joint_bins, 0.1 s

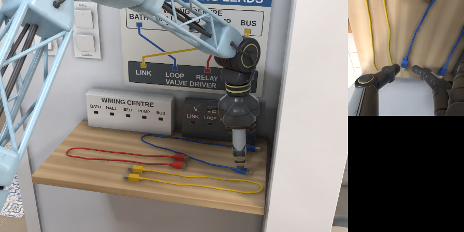R joints 6 38 -29 91 16 52 -43, 712 -342 52, 2 -10 -99, 100 8 1, 26, tips 0 -26 176, 30 122 159, 0 24 178, -30 124 157. Torso joints 335. Camera -243 -392 626, 87 21 -44, 24 -97 1

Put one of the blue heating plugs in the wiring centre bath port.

128 128 128 128 128 128 129 44 128 128 128 128 128 128 128 128 128 128 128 128 128
